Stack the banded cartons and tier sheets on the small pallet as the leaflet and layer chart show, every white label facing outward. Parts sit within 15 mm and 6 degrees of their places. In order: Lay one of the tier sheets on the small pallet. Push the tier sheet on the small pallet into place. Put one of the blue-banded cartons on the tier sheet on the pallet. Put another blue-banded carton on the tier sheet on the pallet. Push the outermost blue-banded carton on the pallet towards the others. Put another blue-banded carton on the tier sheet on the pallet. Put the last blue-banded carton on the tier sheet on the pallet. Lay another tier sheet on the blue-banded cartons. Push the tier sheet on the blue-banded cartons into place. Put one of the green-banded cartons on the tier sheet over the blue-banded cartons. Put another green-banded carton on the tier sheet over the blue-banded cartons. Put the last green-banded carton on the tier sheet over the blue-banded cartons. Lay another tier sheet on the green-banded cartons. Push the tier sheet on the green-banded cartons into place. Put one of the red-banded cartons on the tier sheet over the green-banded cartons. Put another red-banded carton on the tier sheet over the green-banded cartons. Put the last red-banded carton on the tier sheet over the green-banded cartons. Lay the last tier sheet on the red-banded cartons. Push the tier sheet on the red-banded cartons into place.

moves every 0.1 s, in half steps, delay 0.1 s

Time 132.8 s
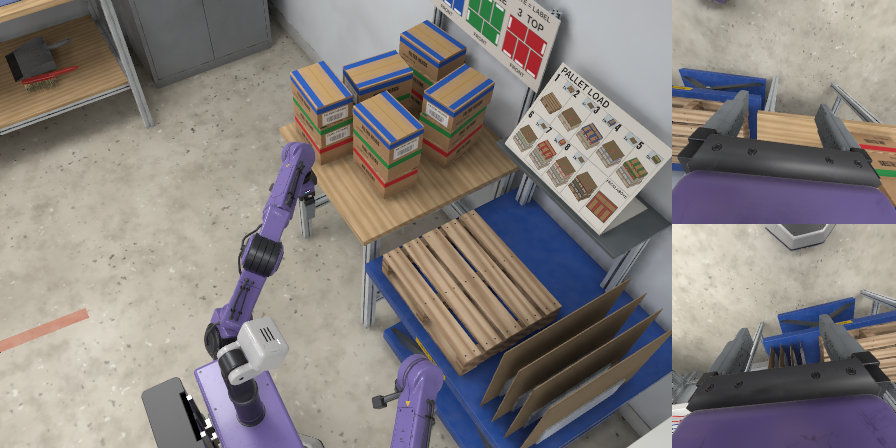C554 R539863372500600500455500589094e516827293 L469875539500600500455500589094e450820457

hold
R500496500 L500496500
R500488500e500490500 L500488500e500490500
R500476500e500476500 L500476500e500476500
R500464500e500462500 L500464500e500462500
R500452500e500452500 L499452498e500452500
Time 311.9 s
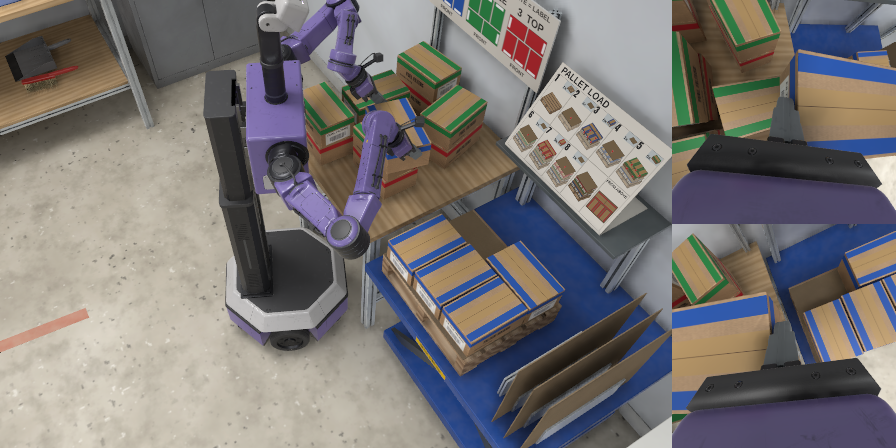C554 R556843560557579523532504405000e502820469 L535844614562578496515483403000e501809700

R545488483502492499500 L544482456496498495500
R563486474502490499500 L559480445495496493500
R574484469502490499500 L567478437495496493500
R579482465502490499500 L572478433495496493500
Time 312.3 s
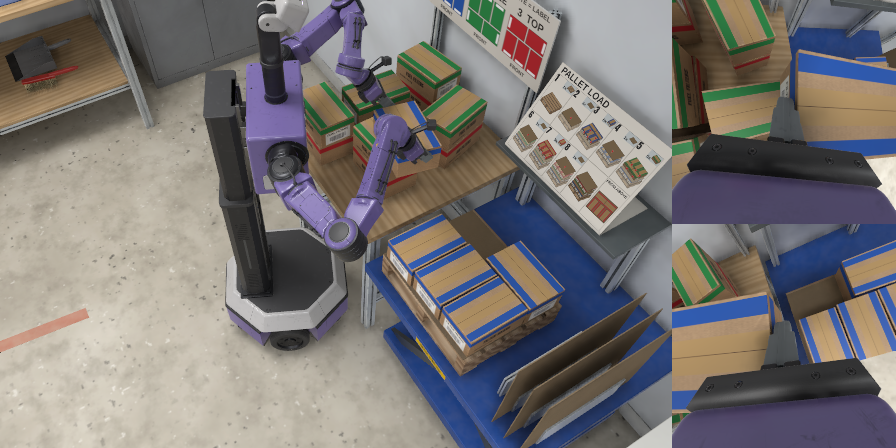C554 R567843555556579525536504407000e500822468 L543844608562578499520483403000e506807692

R581482466502490499500 L574476432495496493500
R581482466502488499500 L574476432495496493500
R581482466502488499500 L575476430497494493500
R579482467502488499500 L575476430497494493500
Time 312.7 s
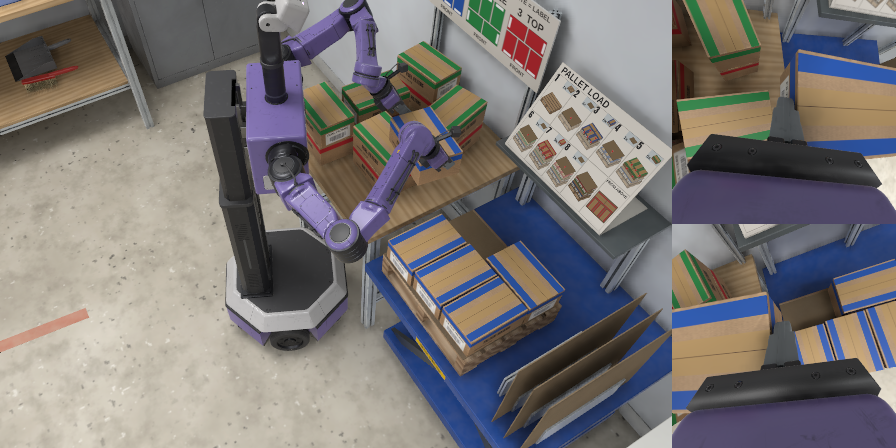C554 R582842547554579529541504409000e501822469 L555842599562578503525483405000e512805681

R579482467502488499500 L575476430497494493500
R578482470502488499500 L574476432495496493500
R578480470502488499500 L574476432494496492500
R579480471502488499500e539500531 L574474432494496492500
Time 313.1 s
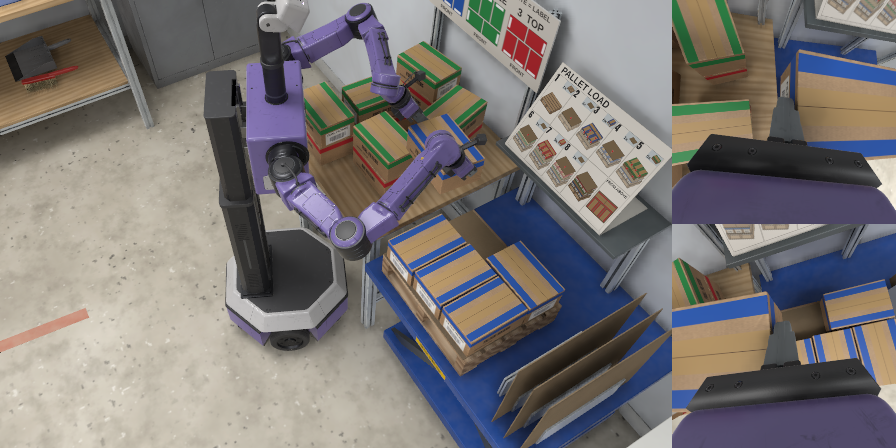C554 R597841539552579532547505412000e505822471 L568841589562578507531484406000e517805668

R579480471502488499500 L574476432496496491500
R574486474502490499500 L571482436497496493500
R567496479502490499500 L564490441497496493500
R552512489 L554508454
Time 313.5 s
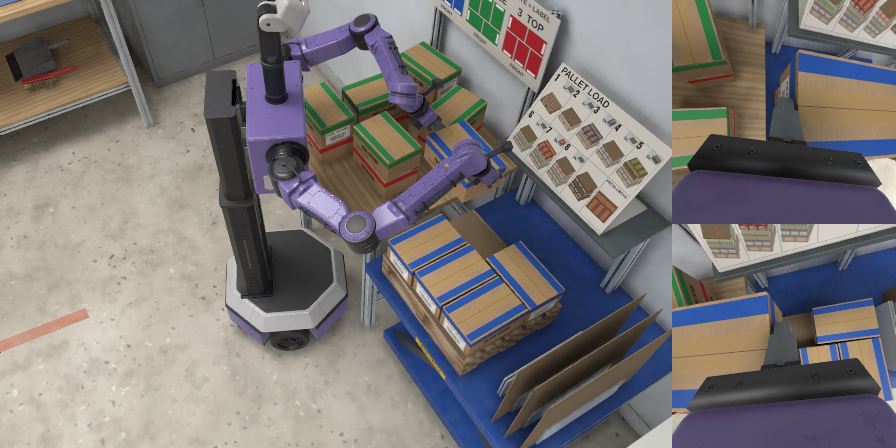C554 R611841532551579535551505414000e511822477 L580841580561578510536484408000e519805654

R539530499502494499500 L542524465494500492500
R524548510 L532544478
R516560517 L526556485
R510568520 L522564491
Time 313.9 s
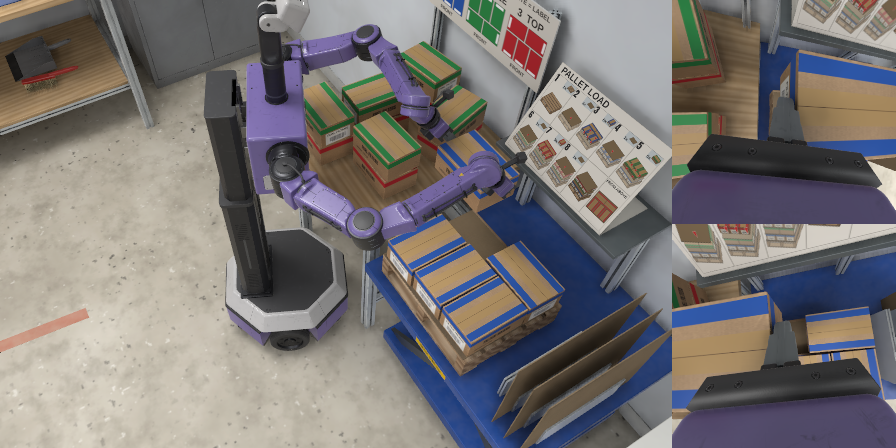C554 R619849529550579536553505415000e515825479 L586850577562578511538483409000e521811649

R509570522 L520566492
R507572523 L520568492
R509572522 L520568492
R507572523 L520568492
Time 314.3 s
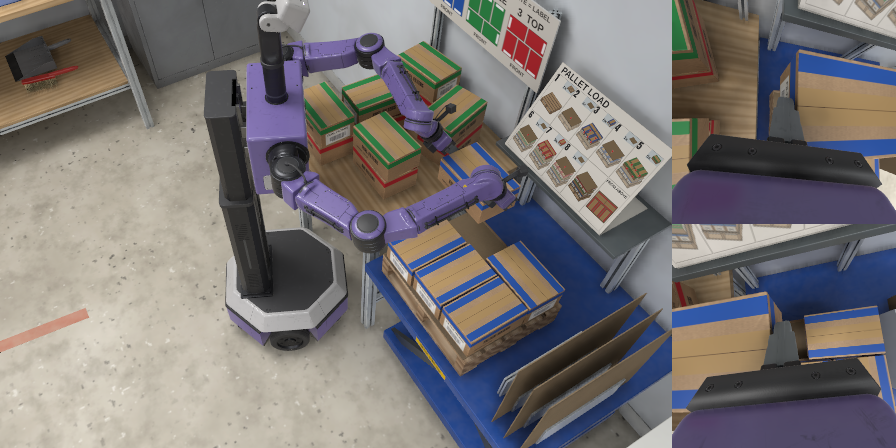C554 R622861529550579536553504415000e516829480 L589862577562578511538483409000e522817649

R509570522 L522566491
R509570522 L521566489
R509570522 L520564490
R507566521 L518560490
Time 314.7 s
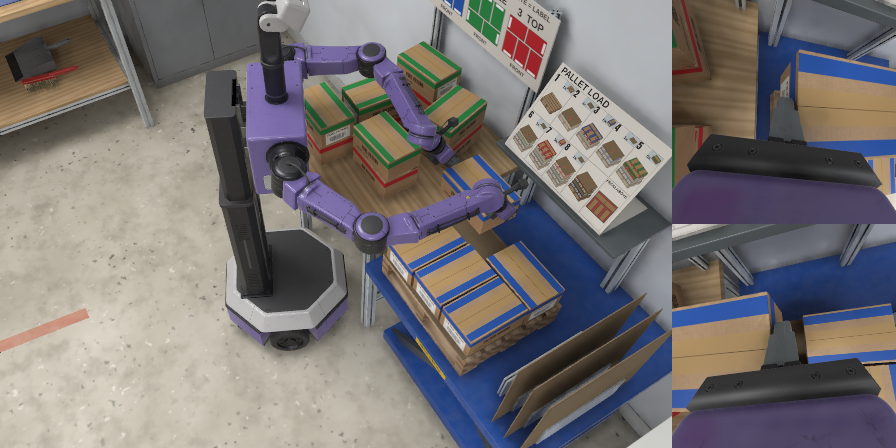C554 R626877530550579536553504415000e518835484 L593878578562578511538483409000e523827647

R505556522 L515550489
R500538522 L513534490
R496522521 L509516490
R493504520
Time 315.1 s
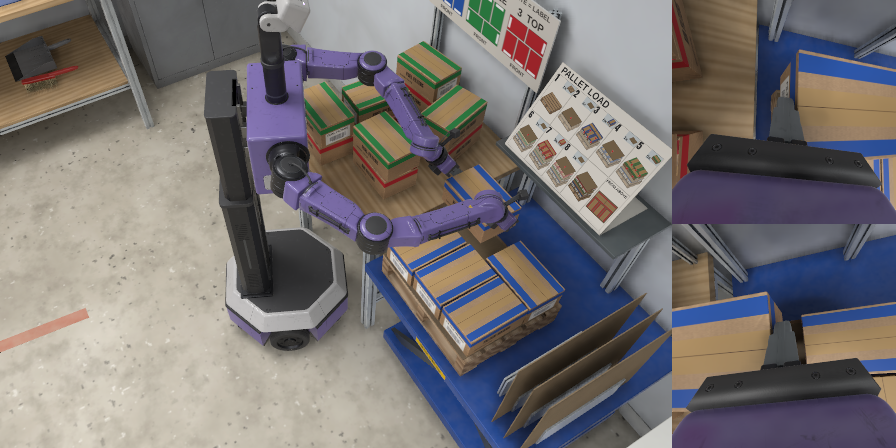C554 R628887530550579536553504415000e519839486 L596888578562578511538483409000e523833646

L501488487
R489488520
hold
hold
R490498522 L501492487
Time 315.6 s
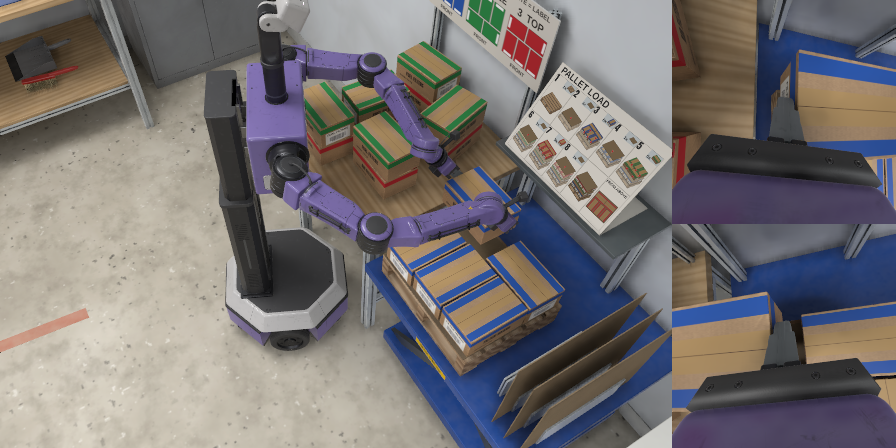C554 R628888530550579535553504415000e520839486 L596889578562578511537483409000e523833646

R491512521503496501500 L499506487
R491542521e503528512 L498534486495502493500
R491566521 L500558485
R491584521 L500578485
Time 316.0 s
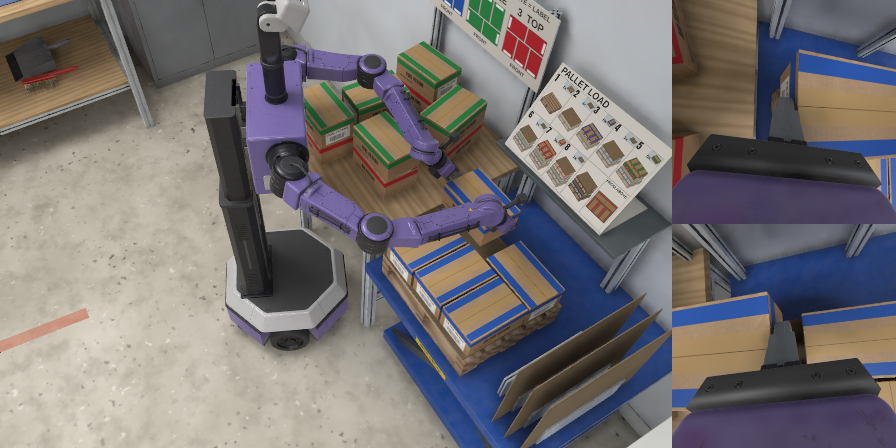C554 R628892530550579536553505416000e520841487 L596892578562578511538483409000e523835646

R489588520 L500582485
R486576519 L496570484
R482560518 L493554483
R481542517 L492534482
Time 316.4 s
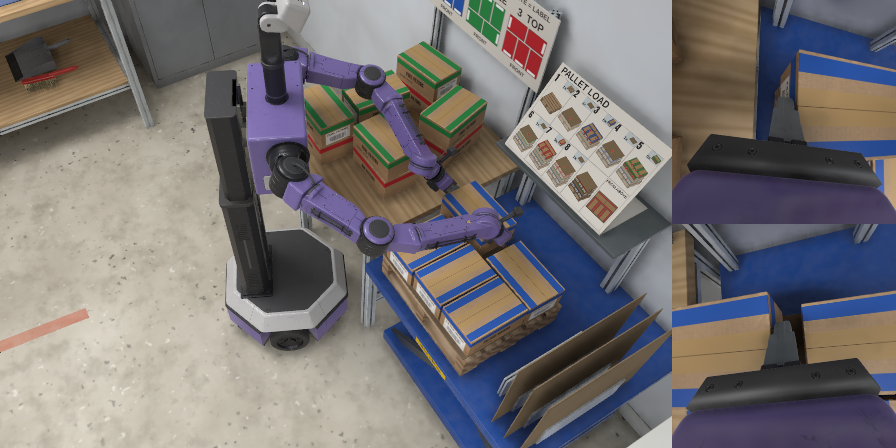C554 R628909530550579536554505416000e520849491 L595910578562578512539483409000e521846642

R481532517 L492524482
R484524518 L495516483
R486518519 L497510482
R489510520 L499502483
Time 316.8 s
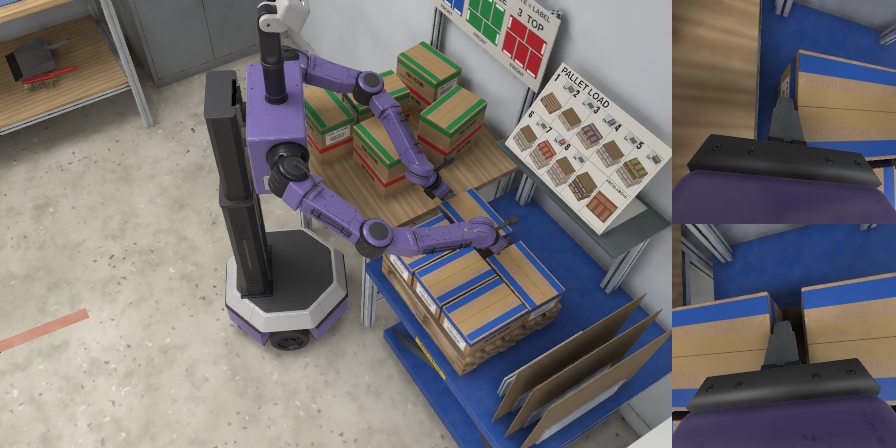C554 R627917529550579536554504416000e520852491 L594917577562578512538483409000e520849641

R491504519 L498500486
R494504511 L494502492
R499502503503496501500 L492502497497504497500
R502492499 L490502498
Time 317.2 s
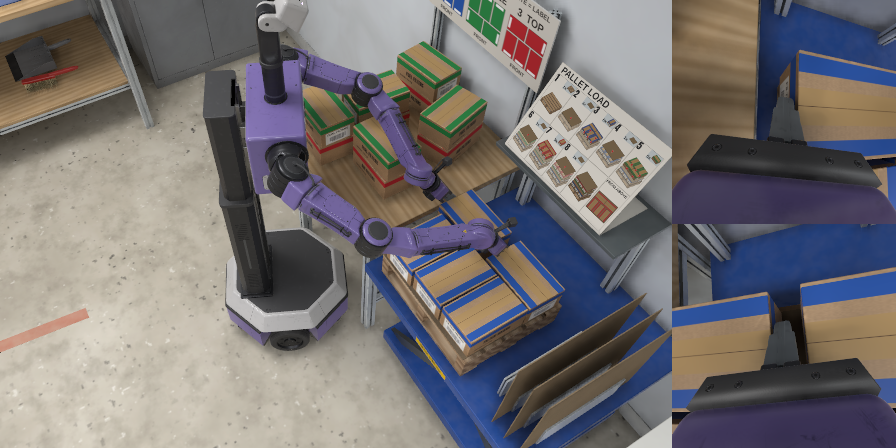C554 R627917529550579536554505416000e520853492 L594917577564576511537482409000e520849641

R503476497 L493500499
R504450494 L499498498
R506428489 L505496496
R510430483 L511498485
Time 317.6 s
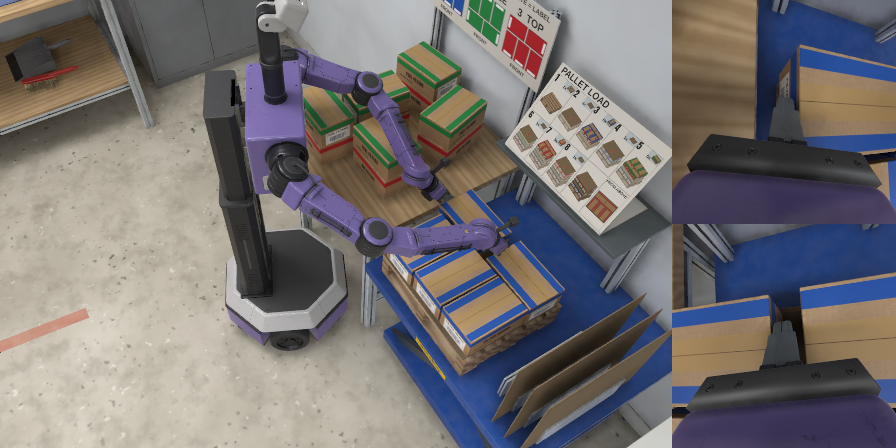C554 R627913529549578538555506417000e520850491 L593918577564576509536481409000e520850642

R515446474 L515498474
R521464467 L524498464
R523474462 L524498460
R520478466 L521498461
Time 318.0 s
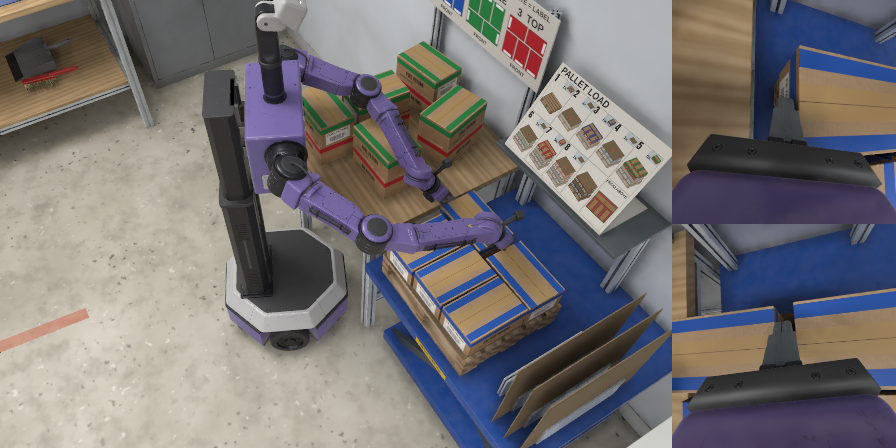C554 R629904526549578538555505417000e521847491 L595918574564577510537481409000e519850637

R513484475 L514500470
L508500482
R504496494
hold
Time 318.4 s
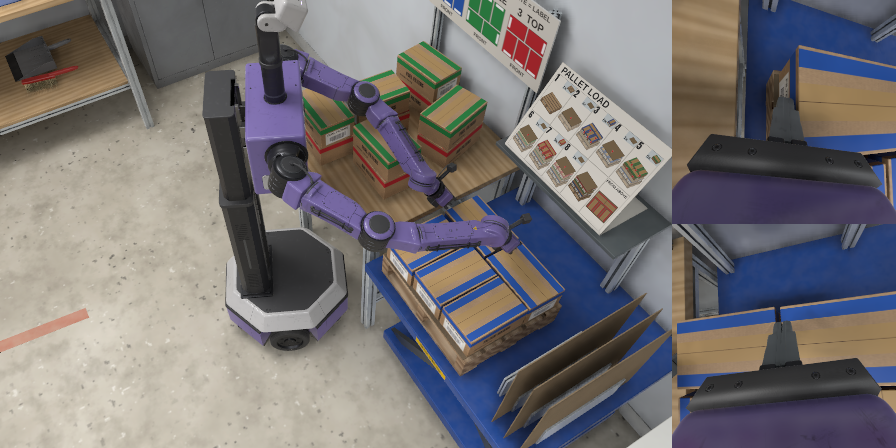C554 R632901521549578538555506417000e522846492 L597918570564577510537482409000e517851631

hold
R502502499
hold
L502498495
L500498500
L497494503
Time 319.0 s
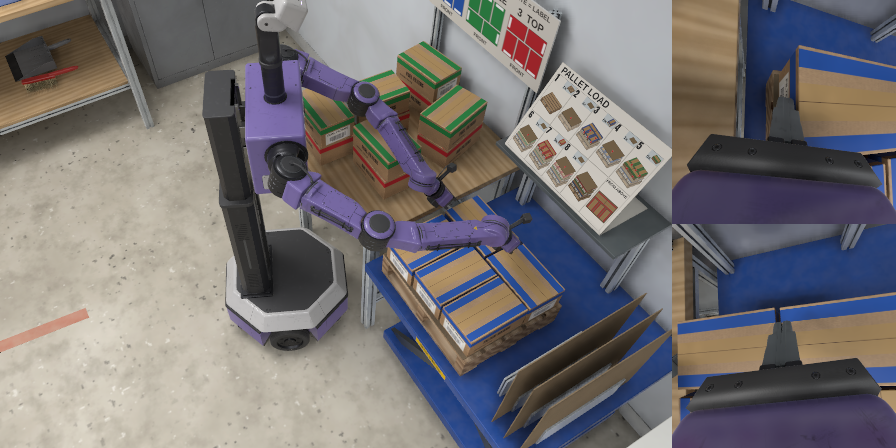C554 R632901521549578538555505417000e522846492 L597918570564576510537481409000e517851631

L495484504
L496466506
R500496500 L495442509
R500486500 L497416508
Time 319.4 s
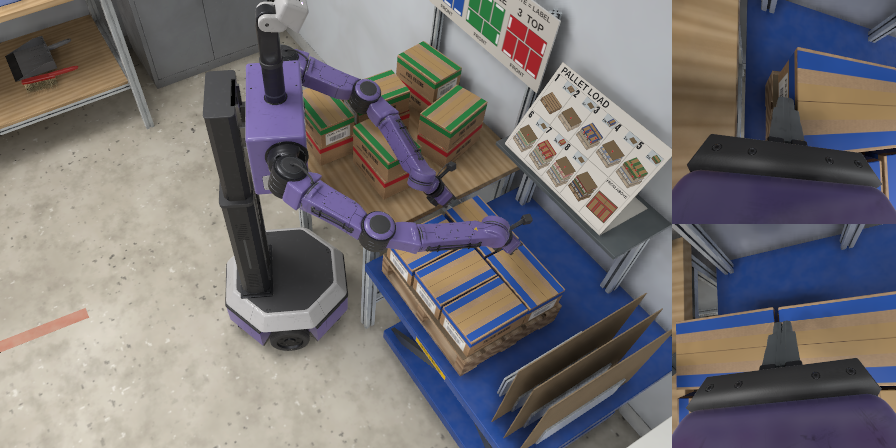C554 R632901520549578538555506416000e522846492 L597914570564576509536481409000e519848635

R500468500 L496394506e518448532
R500440500 L498378505
R498410501 L499366503
R496386502 L498364505
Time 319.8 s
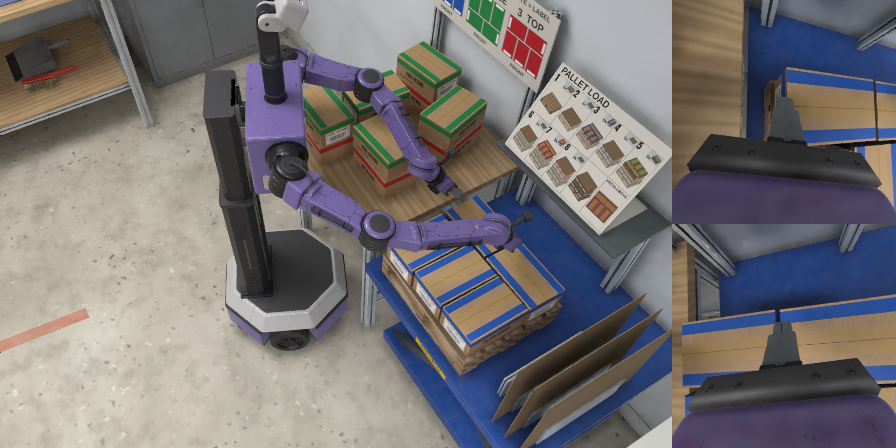C554 R632895520549578538555506416000e522842491 L596897572564576509536481409000e522839640

R489376505 L493366509
R475386508499504503500 L483380522499502503500
R451408518499506507500e474468459 L468400542498508505500
R425436527499510509507e459478443 L452428566497512508500
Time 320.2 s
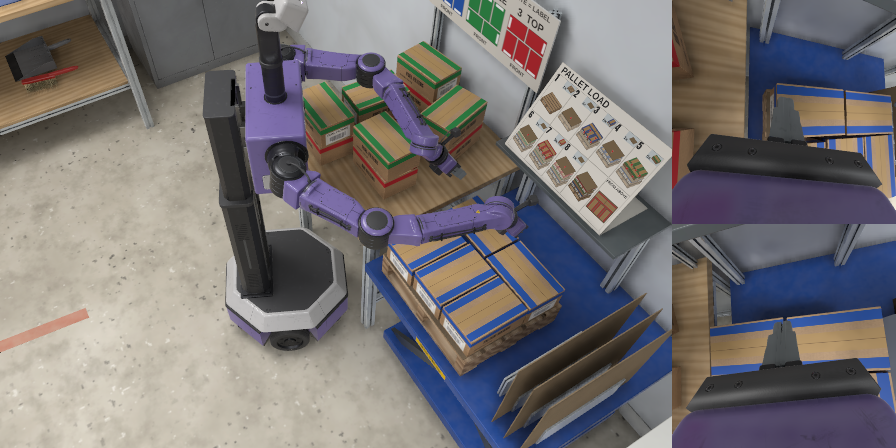C554 R630876521549579537554505416000e520834486 L595876573564576508535480409000e523827646

R402460534498512512500 L436452590496516510500
R383478542500514515504 L424470603495518513500
R373488544501514517500 L416476611495518513500
R370490546501514517503 L415480613495518515500
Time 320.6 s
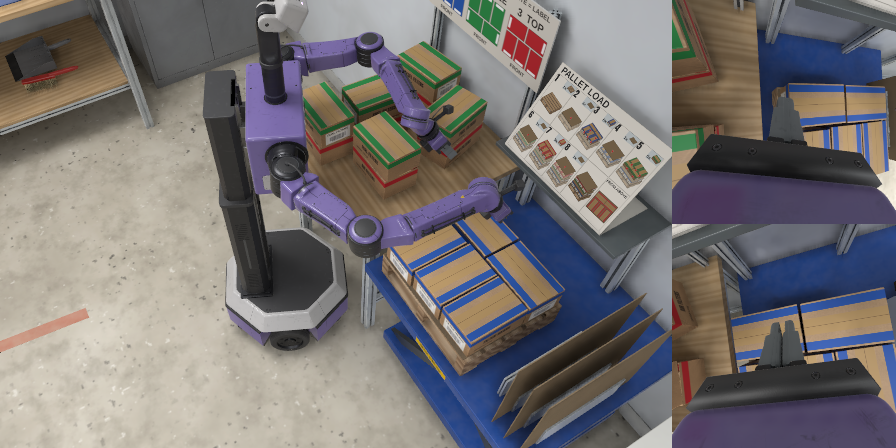C554 R614869527547582533547508412006e510831475 L584867588560580500528479406000e521823669

R371492545501514517500 L413482614495518515500
R371492545502516516503 L415482613495520515500
R370494546503516518500 L413482614495520515500
R370492546503516518500 L413482614497520514500
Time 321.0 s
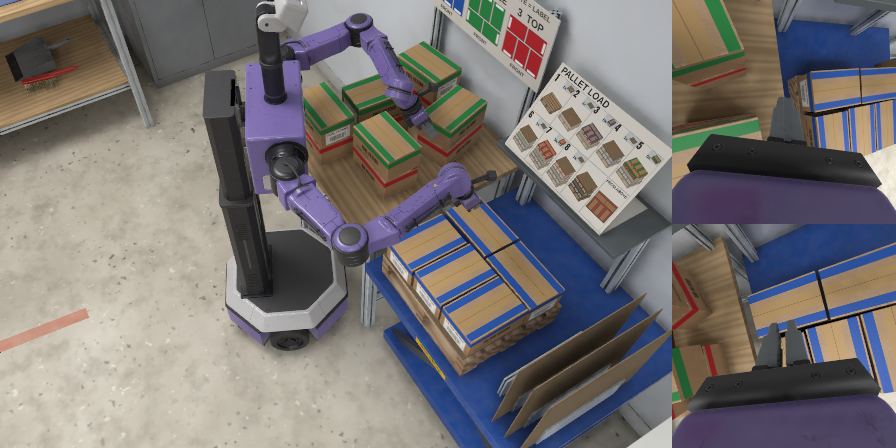C554 R593867535543585530538513408011e501829468 L570864606554584491519478404000e510823692

R370492546503516518500 L413482614498520516500
R370492546503516518504 L413482614498520516500
R370492546505516517500 L413482614498520516500
R373494544504516516500e475500487 L416482611498520516500
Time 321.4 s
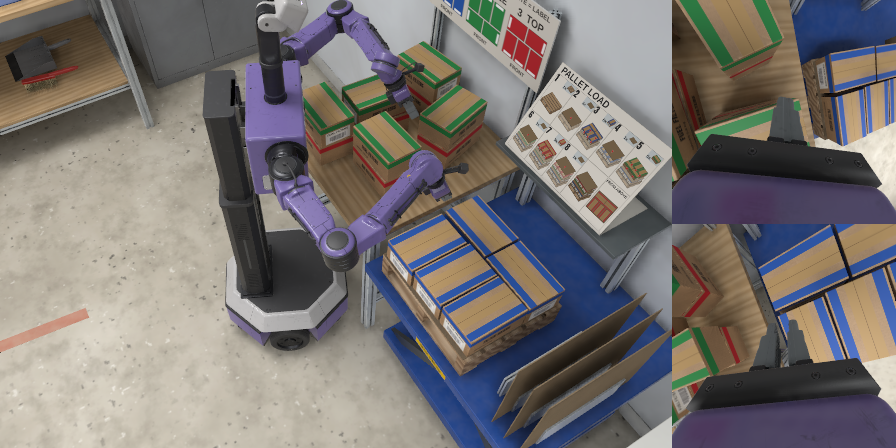C554 R572866542537589527528518406015e495828464 L556861625546588484509478403000e492824711

R385492541504514516500e484502492 L423484601499518513500
R405496533504512514500 L437486583498514512500
R432496524 L456492560499510509500
R458500513502504506503 L474496537
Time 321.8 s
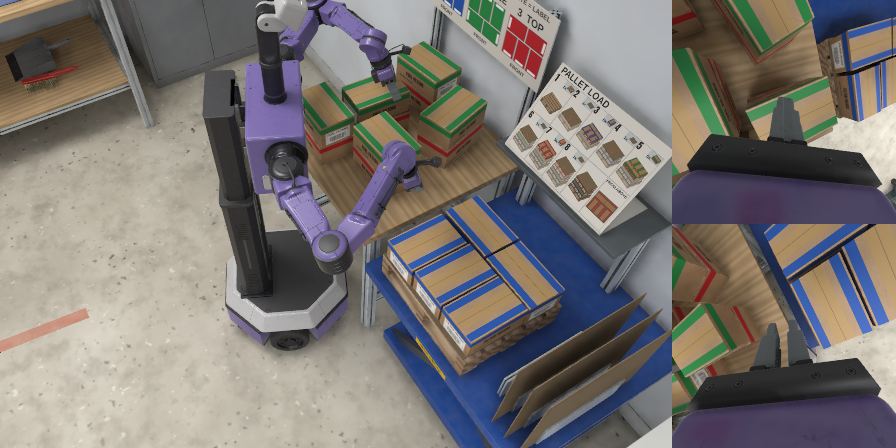C554 R553864549533591527518522404015e492828463 L544858641538590479501477403000e474825720

R479500507502502504500 L488498518500504504500
hold
hold
hold
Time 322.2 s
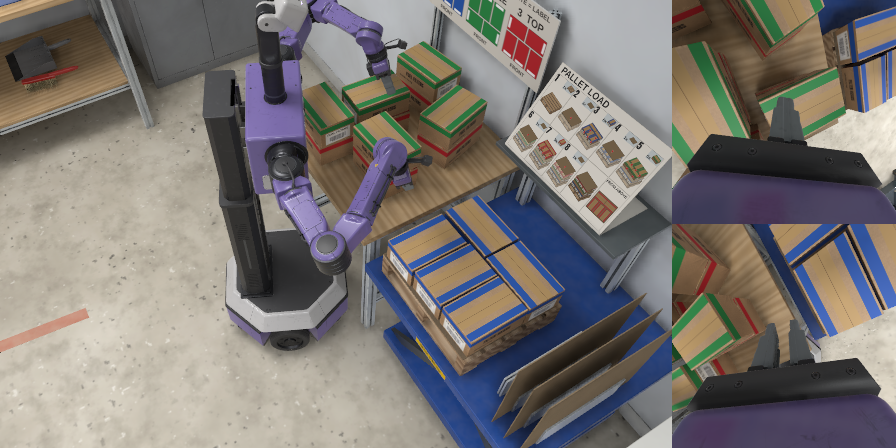C554 R549864550532591527517523404018e492828463 L542857645536591478499477403000e471825721

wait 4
R501500502
hold
hold
hold
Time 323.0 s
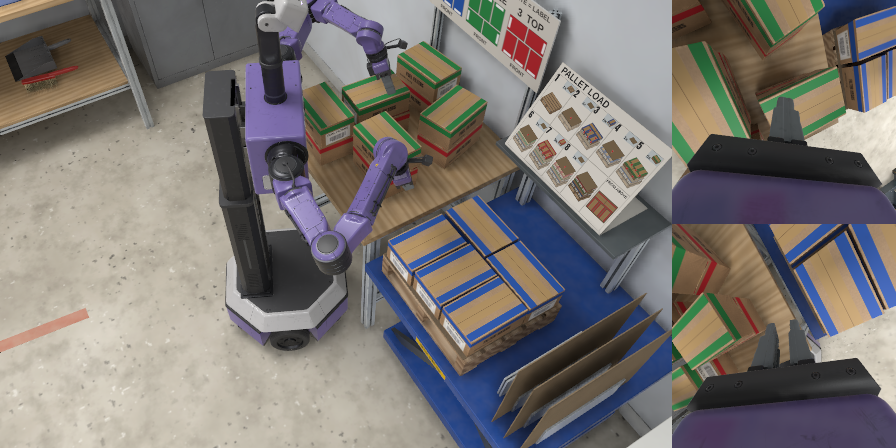C554 R550864550531591527517523404018e492828463 L542857645535591478499477403000e471825721

hold
R498500501 B500500505
B500500515
B500500527
L499500503 B500500539
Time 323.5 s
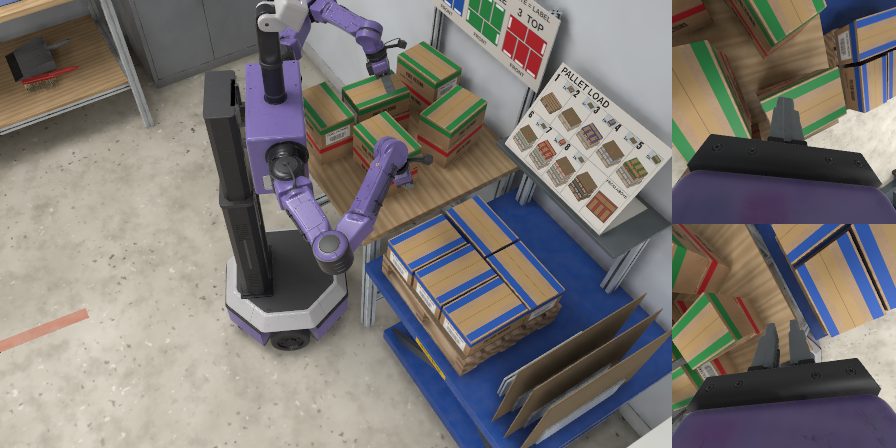C554 R550864553531591528519523405018e497828465 L540857647536591479502477403000e466825722

R502500504 B500500549
B500500558
L499500503 B500500566
B500500573
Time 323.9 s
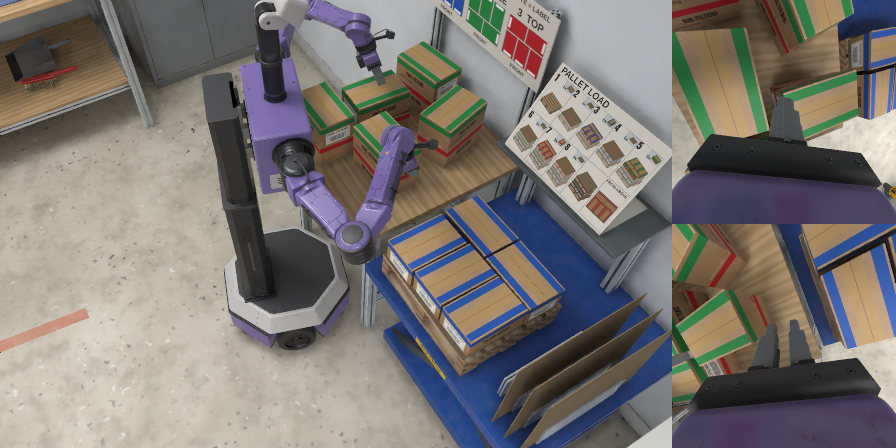C554 R554864570526591532532523408018e516828476 L531857661539591484516477404000e445825725

L496500502500498500500 B500500578
R498498501 B500500582
R498498501 L498500501 B500500584
B500500585
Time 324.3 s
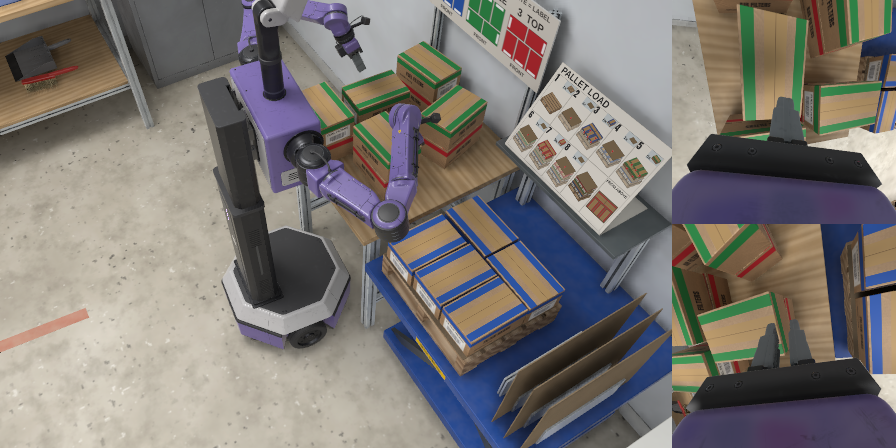C554 R556864596519591537552523418018e539828496 L512857680541591493537477410000e413825723

B500500584
R500500500 B500500582
B500500578
B500500572
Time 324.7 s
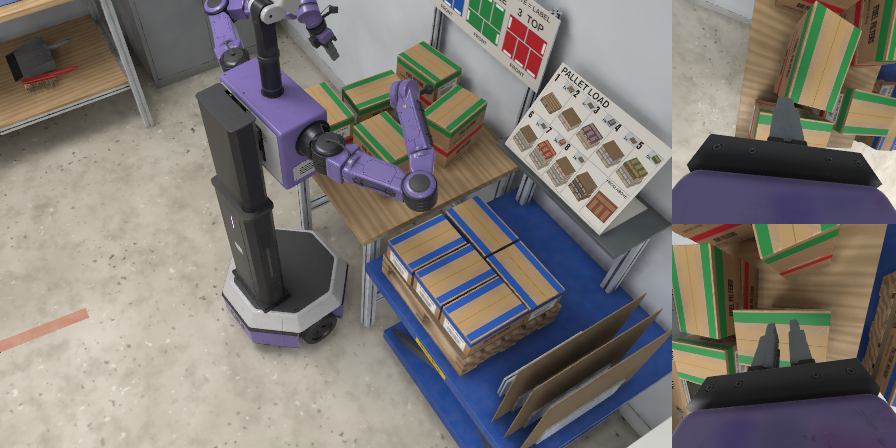C554 R551864623510591540570523432018e558828522 L488857695542591503557477421000e383825713

B500500565
B500500556
L502500499 B500500547
R501500497 B500500536
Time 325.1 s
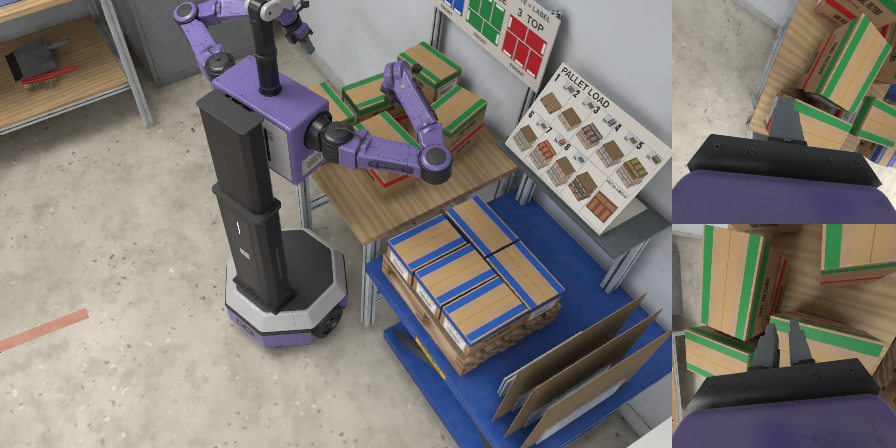C554 R543864643502591541581523446018e567828543 L469857702540591511570477433000e363825702

B500500525
B500500514
R501500497 L504500498501502502500 B498500506
B494500506
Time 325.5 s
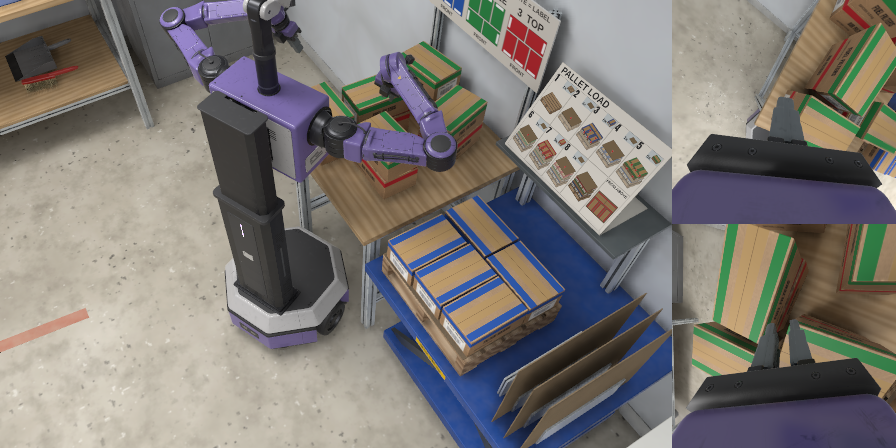C554 R539864649500591541584523451018e569828549 L461857704540591513575477438000e358825698

B487500512
L498498496 B480500521
B473499528
B466499535
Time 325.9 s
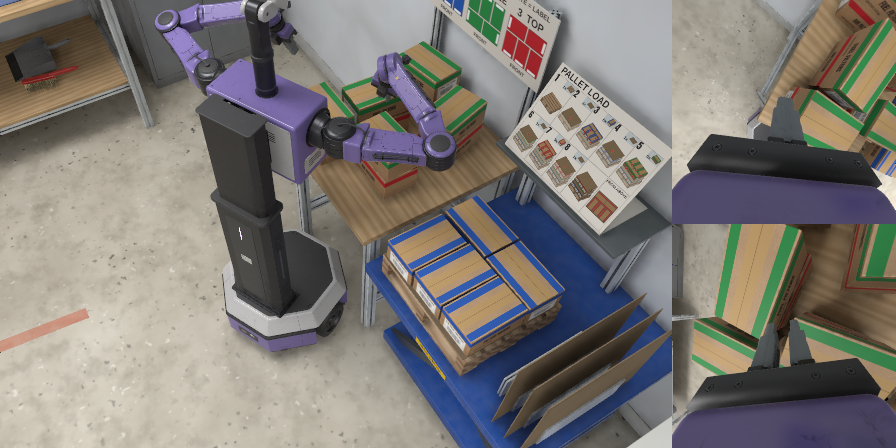C554 R535865648498591541585523453018e568828549 L456858701538591514576477439000e352825693

L497498497 B459499540
B453498546
R499498498 B448497553
L497498497 B443497558
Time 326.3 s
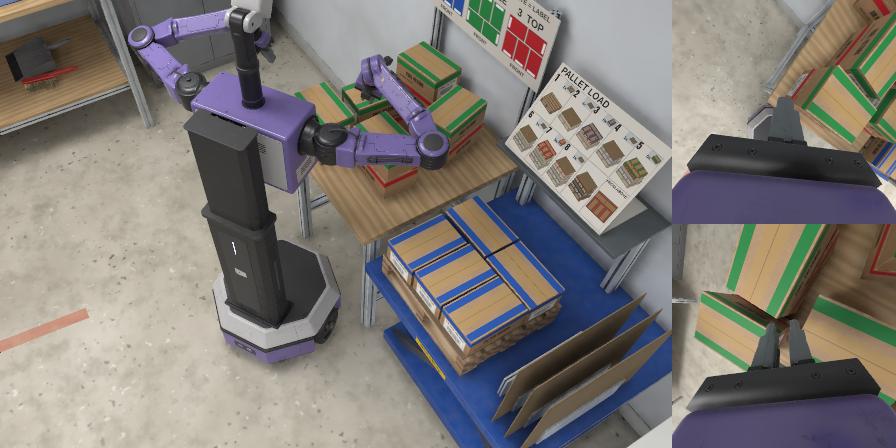C554 R516865645493591541591523465018e561828551 L431858686536591519583477450000e326825660

B438497561
L499498498 B434496566
B430495571
R499498498 L499498498 B427495573
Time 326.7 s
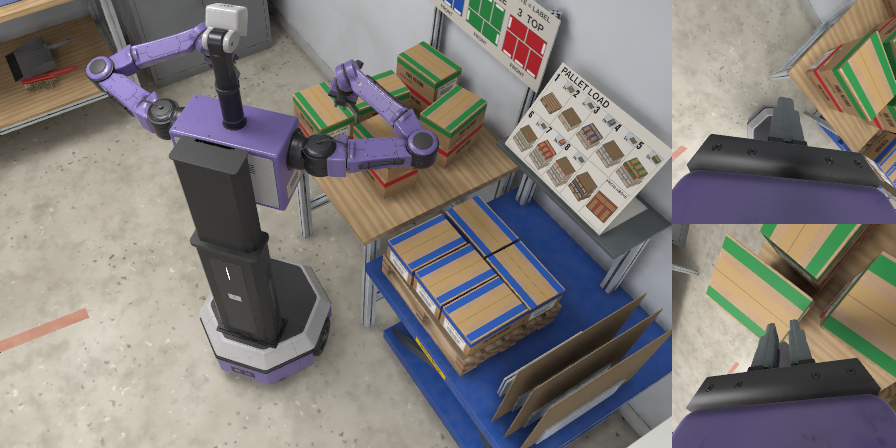C554 R492864636486591539596523482018e553828552 L400858661532591525591477465000e302825615

B425495574
L501500497500498500500 B424495575
L502500499 B423494577
B422494578
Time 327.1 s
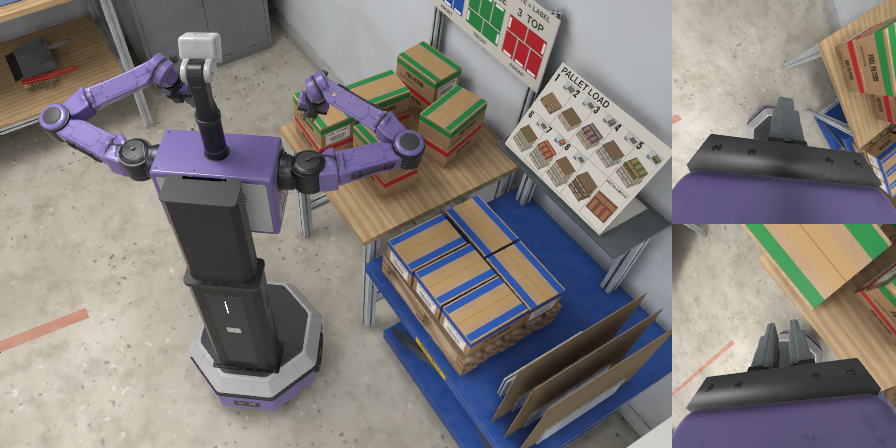C554 R465864619478591535597523503018e543828550 L371857625526591532596477486000e284825558

B422494577
B423495574
B425495574
B428495572
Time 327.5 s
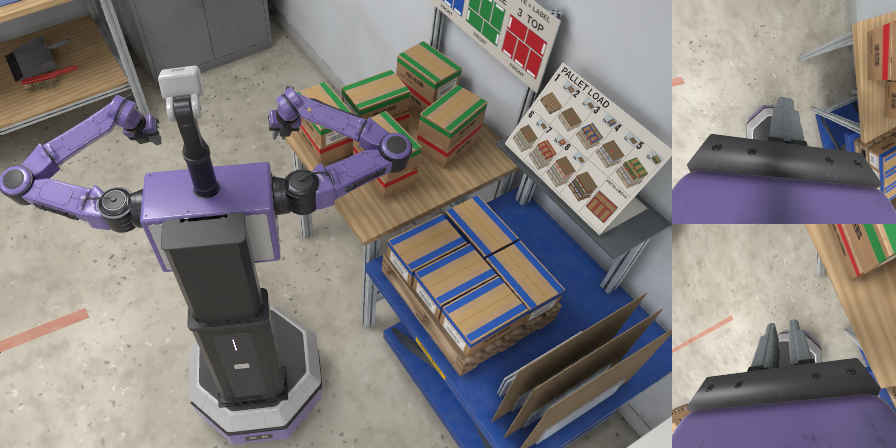C554 R443864596471591529594523524018e534828546 L349857581519591537597477508000e279825498

B431495570
B435495565
B439496560
B444496555
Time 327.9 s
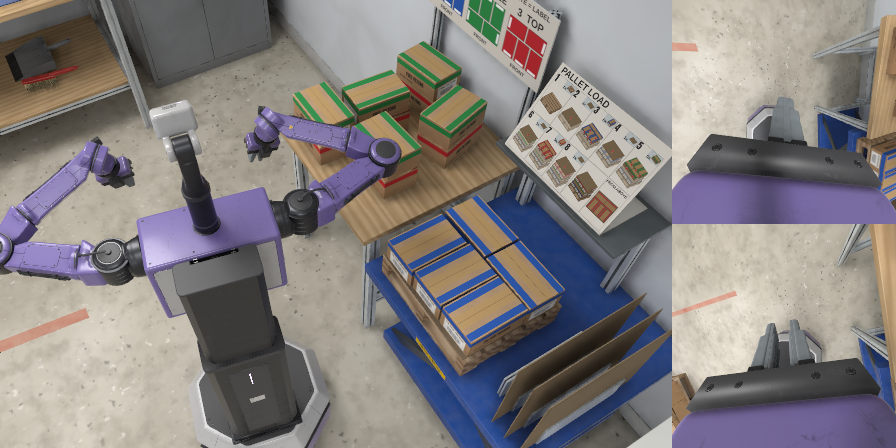C554 R427864573465591523588523542018e526828542 L338857539511591540594477527000e286825445

B449497549
R501502502 L502500504 B454497545
R501502502 B460498537
B467498532
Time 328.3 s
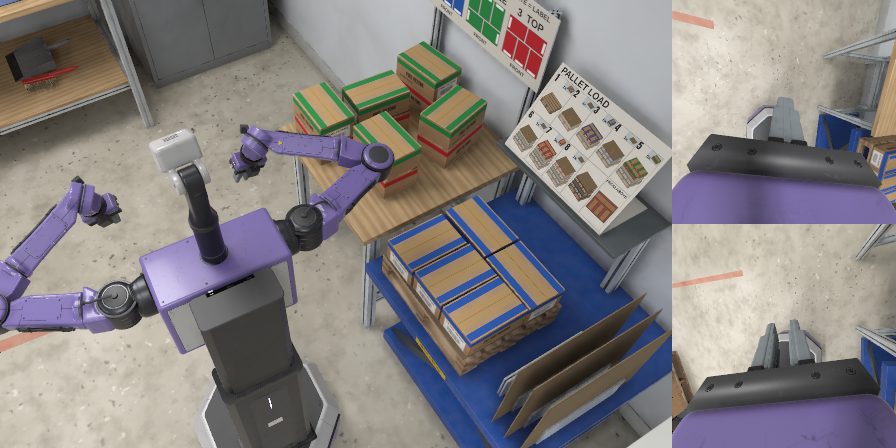C554 R419864554462591518581523554018e521828538 L336857508505591541589477540000e297825409

B474498524
L500502504500502500500 B481499517
R502502504 L500502504 B488499509
B494499503
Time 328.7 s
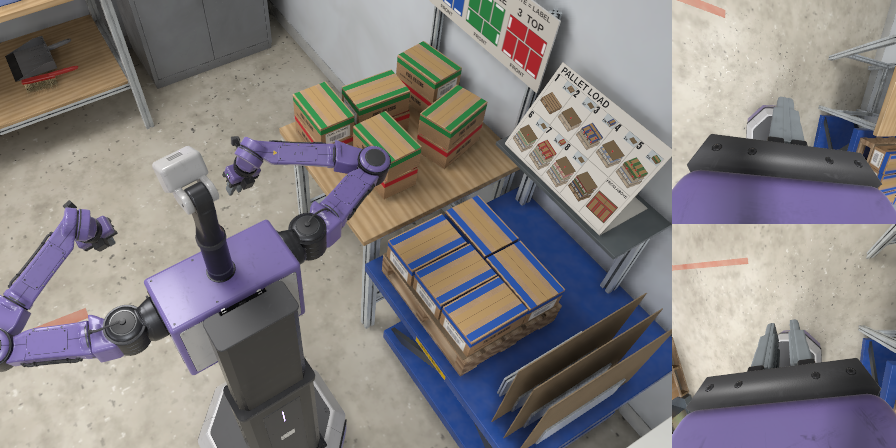C554 R416864544461591515577523560018e520828535 L337857493502591541586477545000e303825395

B495499499
B489499494
B479499488
B469500479
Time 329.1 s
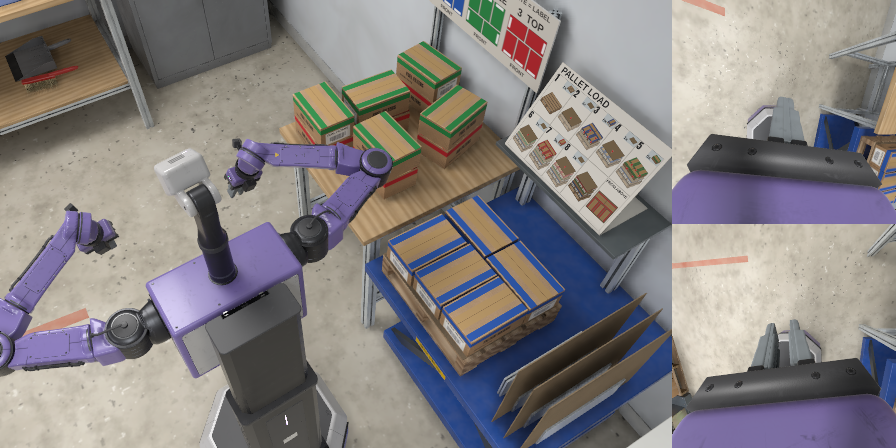C554 R418865543462591515577523559018e524828531 L338858491503591541586477545000e305825392

L507494495 B461500469
B453501463
B446502459
R502498499 B440503453
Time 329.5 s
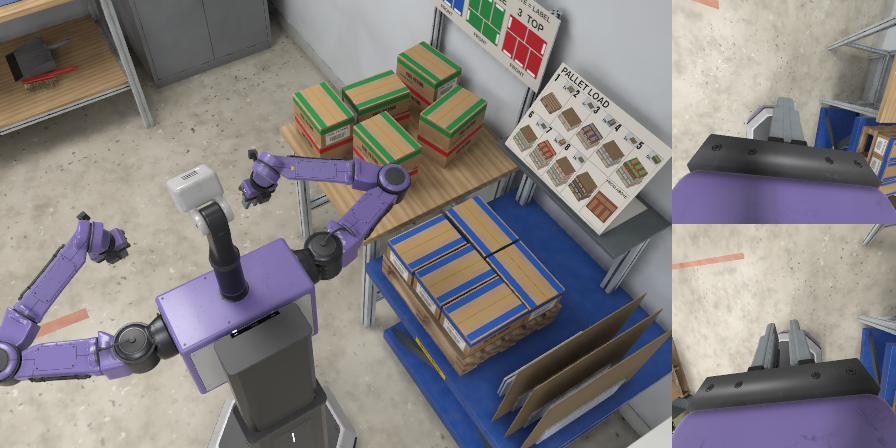C554 R435865529463591517581523554018e541828508 L352857483505591541589477539000e312825387

B435504452
B430504451
B427504450
B425505450
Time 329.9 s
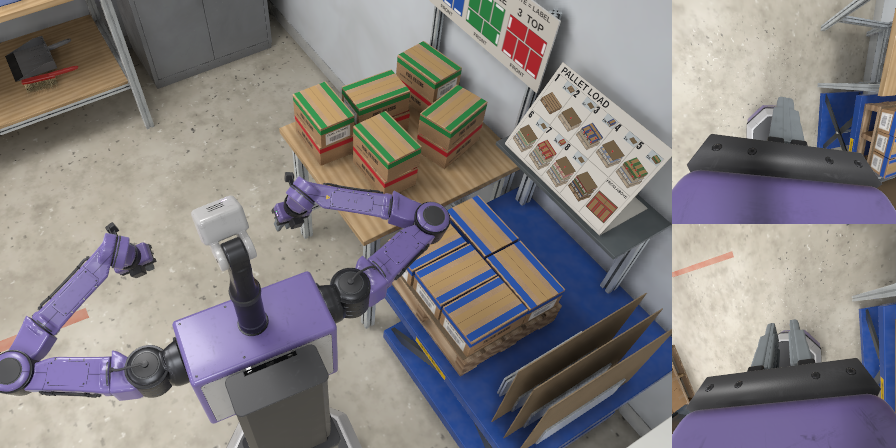C554 R461864505465591522587523544018e564828470 L373857470510591540593477528000e322825379

R499500498 B424505450
B425505452
B426505455
B429504457
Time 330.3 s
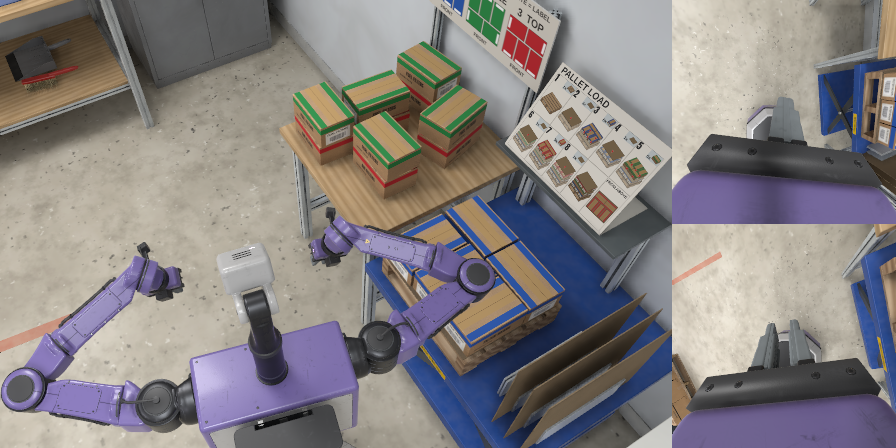C554 R488864473468591527592523531018e585828424 L395857451516591538596477514000e332825369

B433504461
B439504464
B444503468
L499502503 B451502474
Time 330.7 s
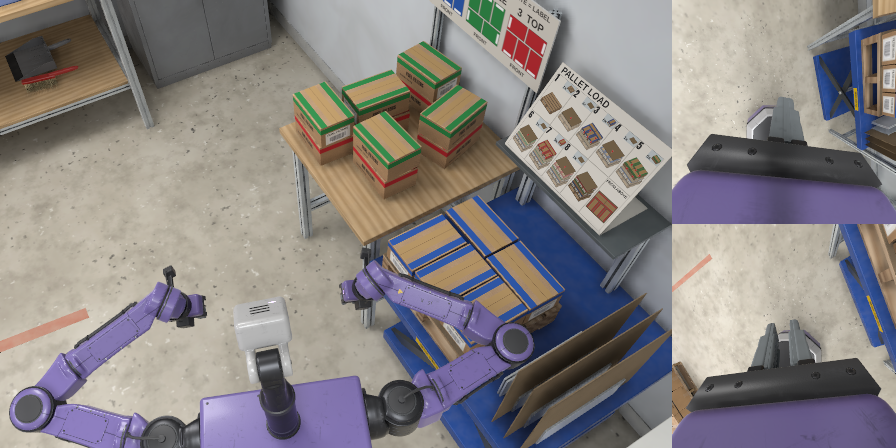C554 R506864444472591531595523520018e596828386 L412857433520591536597477503000e338825359

B459502478
R497500503 B467502481
R498502505 B476502487
R498502505 L499502503 B485501494
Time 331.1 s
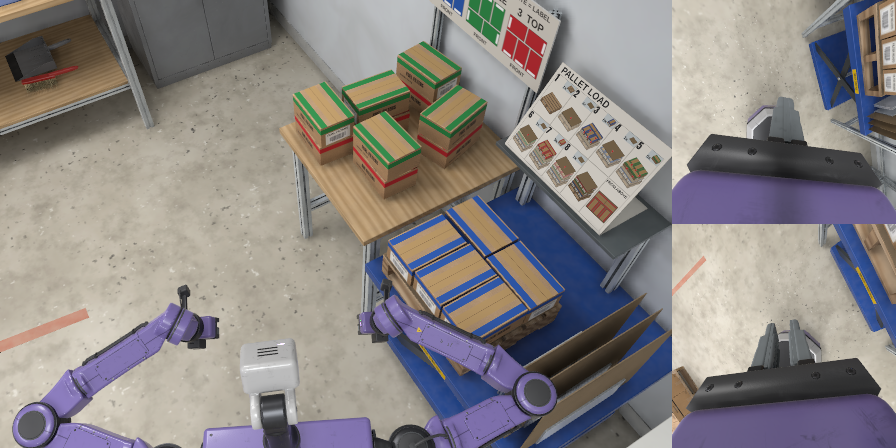C554 R515864425474591533596523514018e600828364 L420857420523591535597477496000e342825352

hold
L497502503
hold
hold
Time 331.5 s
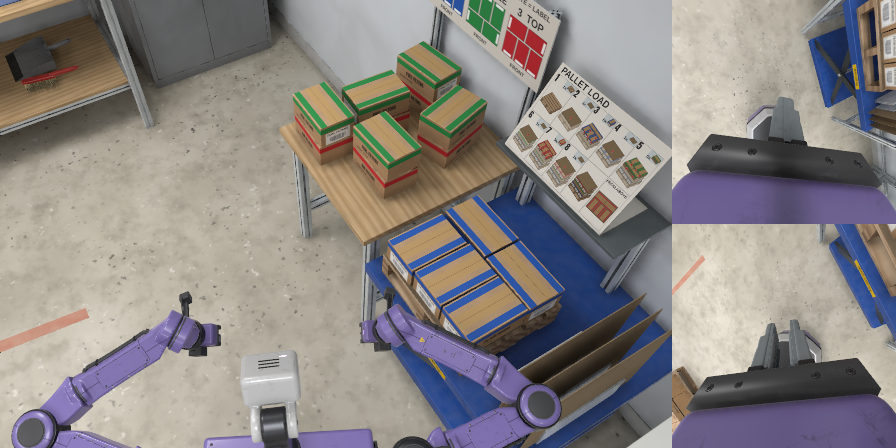C554 R514864423474591532596523514018e600828363 L420857418523591535597477496000e341825350

hold
hold
hold
hold
